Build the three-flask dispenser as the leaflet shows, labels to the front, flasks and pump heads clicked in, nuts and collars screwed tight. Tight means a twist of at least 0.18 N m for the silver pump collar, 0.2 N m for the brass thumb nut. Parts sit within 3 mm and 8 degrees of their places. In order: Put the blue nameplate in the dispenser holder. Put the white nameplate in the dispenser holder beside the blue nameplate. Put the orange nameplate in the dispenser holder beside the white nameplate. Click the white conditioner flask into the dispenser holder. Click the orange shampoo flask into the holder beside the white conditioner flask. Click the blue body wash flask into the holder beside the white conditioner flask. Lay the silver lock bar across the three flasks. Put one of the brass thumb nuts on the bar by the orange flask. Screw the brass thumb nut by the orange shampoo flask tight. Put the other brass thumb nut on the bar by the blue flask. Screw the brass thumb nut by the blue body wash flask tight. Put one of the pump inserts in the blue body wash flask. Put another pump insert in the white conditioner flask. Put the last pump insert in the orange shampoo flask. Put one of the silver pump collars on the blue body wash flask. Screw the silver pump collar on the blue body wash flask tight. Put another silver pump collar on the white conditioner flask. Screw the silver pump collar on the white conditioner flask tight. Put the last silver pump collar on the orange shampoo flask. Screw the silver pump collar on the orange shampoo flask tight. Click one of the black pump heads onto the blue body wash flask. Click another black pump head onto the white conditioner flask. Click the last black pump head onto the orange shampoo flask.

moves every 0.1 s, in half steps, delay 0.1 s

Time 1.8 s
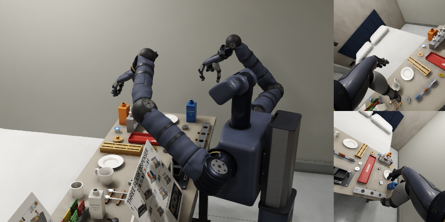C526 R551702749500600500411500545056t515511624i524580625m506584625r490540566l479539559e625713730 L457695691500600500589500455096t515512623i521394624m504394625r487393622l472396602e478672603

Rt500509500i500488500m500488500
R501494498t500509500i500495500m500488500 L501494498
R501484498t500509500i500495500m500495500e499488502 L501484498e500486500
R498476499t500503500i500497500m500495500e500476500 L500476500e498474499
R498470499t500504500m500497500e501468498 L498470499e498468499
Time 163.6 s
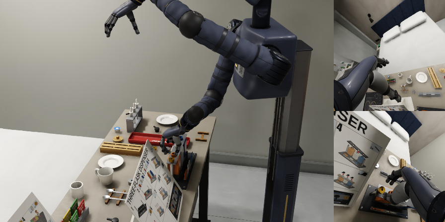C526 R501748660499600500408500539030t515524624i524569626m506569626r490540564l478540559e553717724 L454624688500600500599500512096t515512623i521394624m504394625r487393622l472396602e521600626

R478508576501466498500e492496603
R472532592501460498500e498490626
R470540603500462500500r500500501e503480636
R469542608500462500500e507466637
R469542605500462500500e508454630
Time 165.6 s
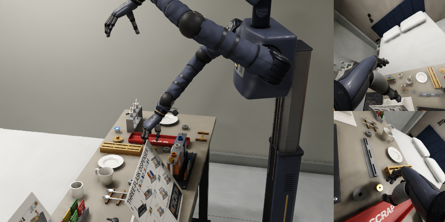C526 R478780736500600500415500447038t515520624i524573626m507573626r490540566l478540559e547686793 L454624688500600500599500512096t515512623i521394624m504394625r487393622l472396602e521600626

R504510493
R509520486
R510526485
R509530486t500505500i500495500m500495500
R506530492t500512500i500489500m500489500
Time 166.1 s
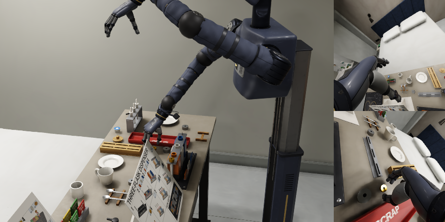C526 R479784733500600500415500447037t515520624i524573626m507573626r490540566l478540559e548689791 L454624688500600500599500512096t515512623i521394624m504394625r487393622l472396602e521600626

R503524497t500505499i500497499m499497499r500500499
R500514500t500502500i500497500m499497500r500501500
Rt501500500i500499500m500499500
Rt501506499i500495500m500495499r500500499
Rt500502500i500497500m500497500r500499500
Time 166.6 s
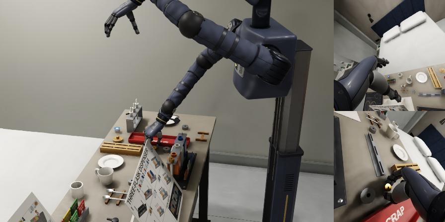C526 R480789732500600500415500447023t515527624i524565626m506565626r490541566l478540559e548692788 L454624688500600500599500512096t515512623i521394624m504394625r487393622l472396602e521600626

Rt500502500m500498500r500499500
Rt500507499i499497499m500497499r500500499l501500499
Rt501513496i499494498m500494497r500500497l501500497
Rt501513496i499494498
R500496500t501514496i499493498m500493498r500500497
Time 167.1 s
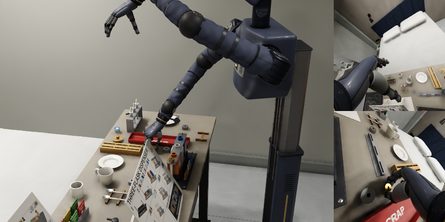C526 R480789732500600500415500447017t515531624i524563625m506563625r490540564l479540557e548692788 L454624688500600500599500512096t515512623i521394624m504394625r487393622l472396602e521600626

R500480500r500500497l500500498
R500460500t501513497l500501498
R504440498r500500497l500501498
R510426498
R518420494t501513496r500501497l500501498
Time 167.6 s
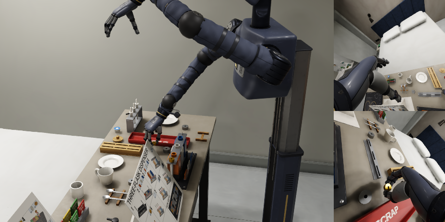C526 R480779732499600500415499447016t515531624i524562625m506563625r490540560l479541554e549689792 L454624688500600500599500512096t515512623i521394624m504394625r487393622l472396602e521600626

R529422488
R545428481
R560436475r500501499l500501498e521468528
R578446469
R591456464
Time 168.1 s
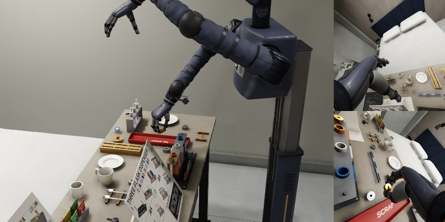C526 R492759728499600500415499447016t515531624i524562625m506563625r490541557l478542552e555680801 L454624688500600500599500512096t515512623i521394624m504394625r487393622l472396602e521600626

R591466464m499493497r499501499
R582474468
R562482474
R541490482m500493497r500502499
R521496491
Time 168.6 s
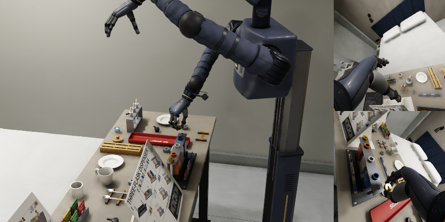C526 R513751719499600500415499447016t515531624i524562625m506562625r490542556l478542551e563678804 L454624688500600500599500512096t515512623i521394624m504394625r487393622l472396602e521600626

hold
hold
hold
R505508494500498497500
R509516489
R506516492
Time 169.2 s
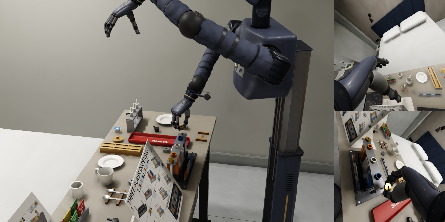C526 R515752718500600500415500447016t515531624i524562625m506562625r490543556l478542551e563679804 L454624688500600500599500512096t515512623i521394624m504394625r487393622l472396602e521600626

R501514498
R500516500
R500520500
R500514500
hold
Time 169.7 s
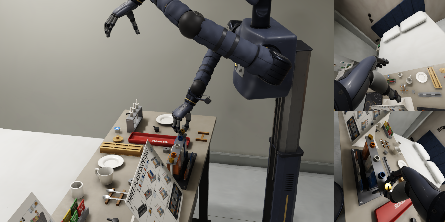C526 R515757717501600500416500447016t515531624i524563625m506562625r490543556l478542551e564682802 L454624688500600500599500512096t515512623i521394624m504394625r487393622l472396602e521600626

hold
R501500498501544498500t500516495i499492498m500492497
R498498499501588498500t500512496i499494498m500494497e538578451
R498496499502604501500t501504499i500498499m500498499
R497496500503598503500t502499500i500501500m500501500
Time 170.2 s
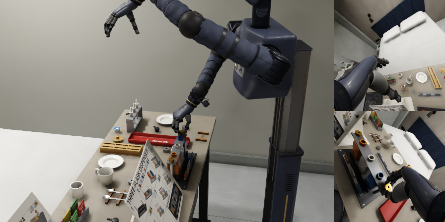C526 R515757717502600499403501475016t514531624i524562625m506562625r490543556l478542551e568690797 L454624688500600500599500512096t515512623i521394624m504394625r487393622l472396602e521600626

R499496502502562501500t502498500i500503500m500502500
Rt501497500i499504500m500504500
R499498502502504501500t500496500i499505500m500504500
Rt500496500m500504500r500498504l500498503
Rm500503500r500499503l501497505
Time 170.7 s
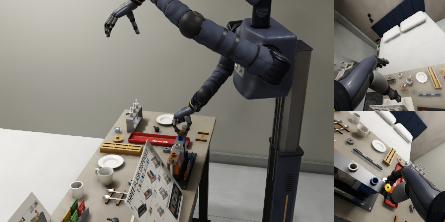C526 R515756717500600500402500522024t515527624i524566625m506566625r490543556l478542551e574703786 L454624688500600500599500512096t515512623i521394624m504394625r487393622l472396602e521600626

Rr500498507l500499503
Rt500497500i500503500m500504500r500499504l501499505
R494500500r500500504
R489500501r500500502l501499504
R482500493r500500502l500500502
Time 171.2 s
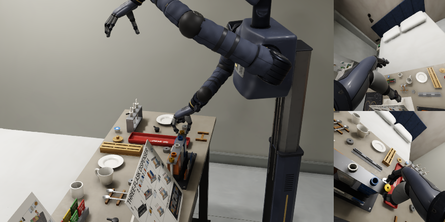C526 R515756717500600500402500522033t515523624i523571625m506571625r490541563l479539557e574703786 L454624688500600500599500512096t515512623i521394624m504394625r487393622l472396602e521600626

R477500483r500500502e479512482
R472500487r500500502l500500501
R468500494r500499501
R471500510t501506499r500499501
R475500523t500508499
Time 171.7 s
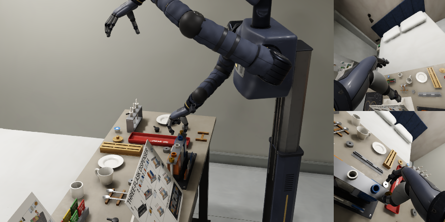C526 R509756715500600500402500522040t516516625i523571625m506572625r490541566l478539560e570705782 L455623688500600500599500512096t515512623i521394624m504394625r487393622l472396602e521600626

R487500534t498509499
R500500537t494509499
R517502533501500498500t490505500
R530502520t490499500
R535502506t492495501
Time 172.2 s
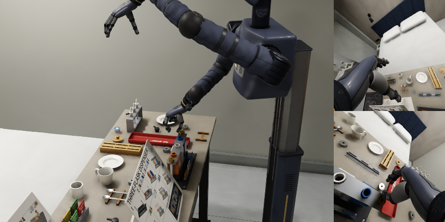C526 R506756721500600500403500522026t518530623i523572625m506572625r490540566l479539560e570701787 L454624688500600500599500512096t515512623i521394624m504394625r487393622l472396602e521600626

R532502490t495491501
R521500478t498492501
R509500471t501493501
R496500471t503496501e490518478
R485500477t504498501e481514479
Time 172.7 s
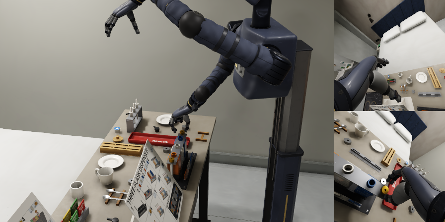C526 R513756718501600500402501522036t509521624i523572625m506572625r490540566l479539560e574703786 L454624688500600500599500512096t515512623i521394624m504394625r487393622l472396602e521600626

R475500487t505501500
R470500498
R473500511t503506499
R476500522t501509499
R487500531t499511499
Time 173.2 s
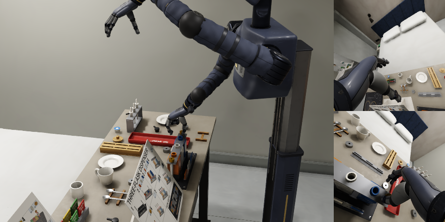C526 R508757715501600500402501522043t517514625i523572625m506572625r490540566l479539560e569705782 L455623688500600500599500512096t515512623i521394624m504394625r487393622l472396602e521600626

R500500537t495510499
R513500534t491510499
R524502531t486507499
R535504514t486498500
R535504496t488492501
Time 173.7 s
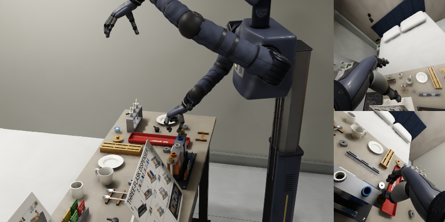C526 R507756721500600500403500523025t523532623i523572625m506572625r490540566l479539560e571701788 L454624687500600500599500512096t515512623i521394624m504394625r487393622l472396602e521600626

R527502478t492489502
R514502468t497488502
R497500469t501491501
R485500474t505495501
R475500487t506498501
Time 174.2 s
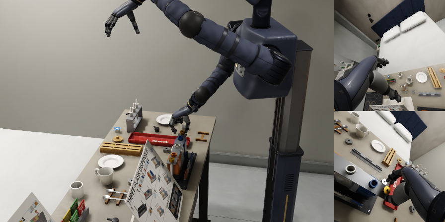C526 R513757717501600500402501522037t507520624i523572625m506572625r490540566l479539560e573704784 L455623688500600500599500512096t515512623i521394624m504394625r487393622l472396602e521600626

R470500498t507502500e478502495
R473500511t506506500
R478500523t504510499
R486500532t500513499
R497502537t496514499
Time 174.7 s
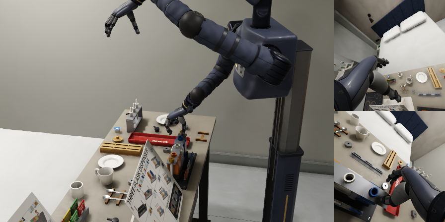C526 R507757716501600499402501522045t520512625i523572625m506572625r490540566l479539560e569704783 L455623688500600500599500512096t515512623i521394624m504394625r487393622l472396602e521600626

R513502534t492512499
R522502529t490512499
R527502520t484510499
R529502512t481506499
R527502502t478501500 L502498510
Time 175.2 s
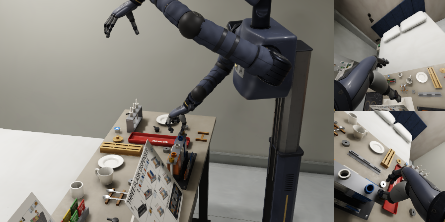C526 R510756719500600499403501523029t534527623i523572625m506572625r490540566l479539560e572702787 L454624687500600500599500512096t515512623i521394624m504394625r487393622l472396602e521600626

R525502492t475496501
R524502497t475492501
R520504504t474491500 L505498504
Rt479496497
Rt499496500
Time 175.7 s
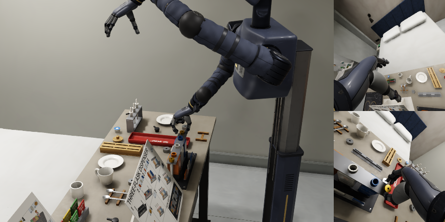C526 R515757717500600500403500523031t508525623i523572625m506572625r490540566l479539560e575704785 L455623688500600500599500512096t515512623i521394624m504394625r487393622l472396602e521600627

Rt511497502 L497502497
Rt514499502 L500502494
Rt509500501 L501500496
hold
R496500502 L502498504
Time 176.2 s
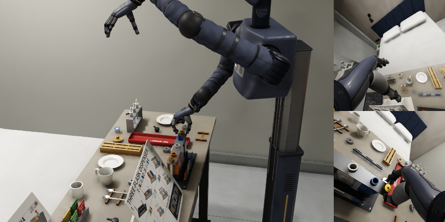C526 R515757717501600500402501522035t513522624i523572625m506572625r490540566l479539560e575703785 L454624688500600500599500512096t515512623i521394624m504394625r487393622l472396602e521600626

R487500502
R482500493e482504493
R477500483
R473500485 L500500497
R470500495t501504500
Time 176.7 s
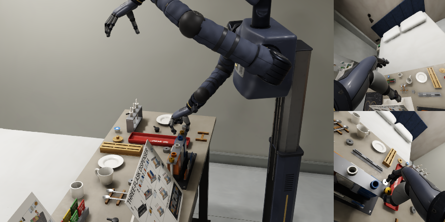C526 R512757716501600500402501522038t514519624i523572625m506572625r490540566l479539560e572705783 L454623688500600500599500512096t515512623i521394624m504394625r487393622l472396602e521600627

R473498511t501506500
R478500523t500508499
R489500532t497509499
R500500537t493508499
R515502531
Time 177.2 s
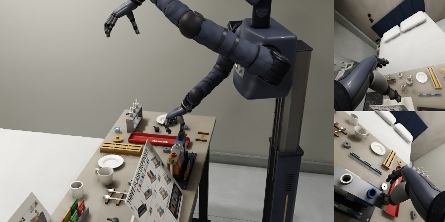C526 R506757717501600499402501522034t524522624i523572625m506572625r490540566l479539560e570704784 L454624687500600500599500512096t515512623i521394624m504394625r487393622l472396602e521600626

R529504522t489498500
R535502506t492494501
R533502492t495491501
R521500478t499493501
R509500471t502494501
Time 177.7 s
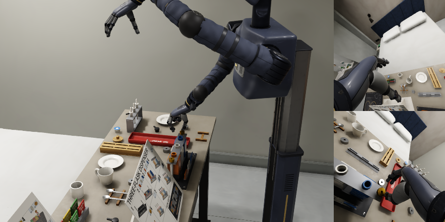C526 R511757722501600500403501522029t511527624i523572625m506572625r490540566l479539560e574701788 L454624689500600500599500512096t515512623i521394624m504394625r487393622l472396602e521600626

R495500472t504497500
R485500477t505500500e484514479
R478500486t505502500e479508485
R471500497t505505500
R473500511t503506500
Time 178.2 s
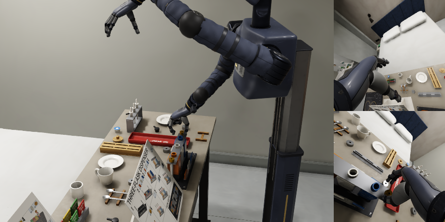C526 R510757715501600500402501522040t514517625i523572625m506572625r490540566l479539560e571705782 L454623688500600500599500512096t515512623i521394624m504394625r487393622l472396602e521600626

R476500522t501509499
R487500531t498510499
R499502536t494509499
R515502531
R529502522t489499500
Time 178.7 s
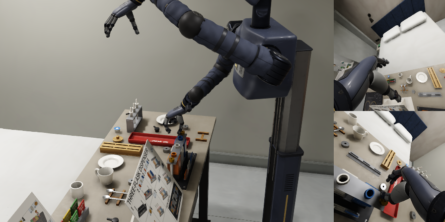C526 R506757718500600500403501522032t524524624i523572625m506572625r490540566l479539560e570703785 L454624687500600500599500512096t515512623i521394624m504394625r487393622l472396602e521600626

R533502507t491494500
R535504493t493490501
R525504479t497488502
R515502470t500489502
R496500471t503493501
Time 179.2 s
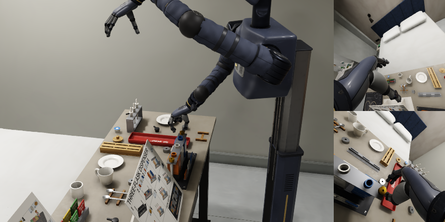C526 R512757720501600500402501522032t509525623i523572625m506572625r490540566l479539560e574702787 L454623688500600500599500512096t515512623i521394624m504394625r487393622l472396602e521600626

R484500476t504496501
R478500486t505499500
R473500498t505503500e478502495
R473500511t504506500
R476500522t502509500
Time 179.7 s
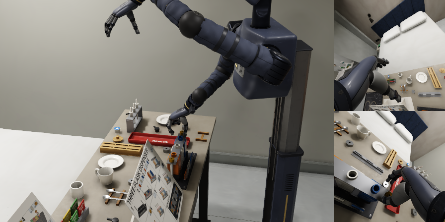C526 R509757715501600500402501522044t514512625i523572625m506572625r490540566l479539560e571706782 L454623688500600500599500512096t515512623i521394624m504394625r487393622l472396602e521600626

R488500529t499512499
R502500535t495511499
R514500533t491512499
R522502529t486511499
R527502520t482509499
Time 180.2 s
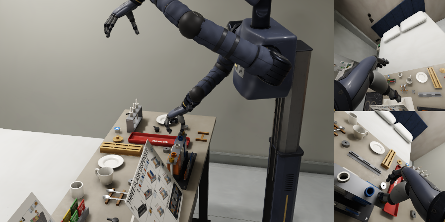C526 R507757719501600499403501522037t531520624i523572625m506572625r490540566l479539560e571703786 L454624687500600500599500512096t515512623i521394624m504394625r487393622l472396602e521600626

R528502513t479505499 L502500510
R526502504t474500499
R525502495t472496499
R525504498t471492500
R523504507t474489500
